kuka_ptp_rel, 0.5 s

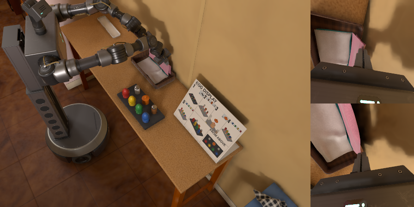R joints 100 2 -126 43 -46 20 35, 788 -113 137, 41 16 -90, 84 31 44, 2. L joints 104 -7 -124 56 -65 5 -94, 716 77 137, 41 15 -90, 84 32 44, 2. Torso joints 716. Camera 373 -1349 1486, 15 56 -82, 97 -25 1

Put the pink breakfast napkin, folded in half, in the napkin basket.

R: PTP_REL {A1 0.59, A2 5.69, A3 3.05, A4 12.49, A5 0.07, A6 -8.13, A7 2.58}
R: GRIP(0.0)
L: PTP_REL {A1 -0.37, A2 1.15, A3 1.66, A4 7.56, A5 -0.76, A6 -4.42, A7 5.25}
L: GRIP(4.5)
